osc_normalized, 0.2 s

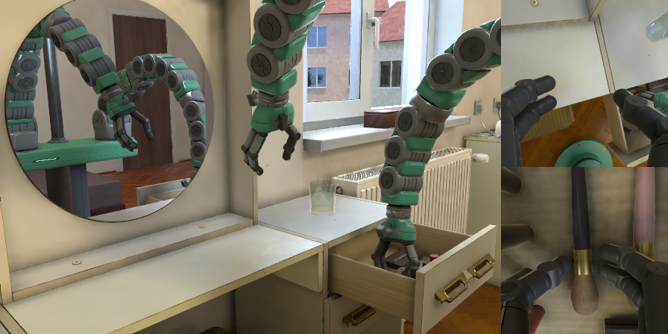R 638 -196 622, -8 17 -98, 100 6 -7, 27, tips 0 -23 145, 12 22 147, -12 21 146. L 764 104 940, 37 -31 -88, -22 -95 24, 59, tips 0 39 145, 12 -38 147, -12 -37 147. Camera 68 759 1102, 75 -64 -18, -65 -76 -2

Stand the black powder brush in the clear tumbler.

[0.000, 0.000, 0.000, 0.000, 0.000, 0.000, 0.63, 0.000, 0.024, 0.000, 0.000, -0.019, -0.002, 0.000, -0.017, 0.001, 0.000, 0.000, 0.000, 0.000, 0.000, 0.000, 0.05, 0.000, 0.000, 0.000, 0.000, 0.000, 0.000, 0.000, 0.000, 0.000]
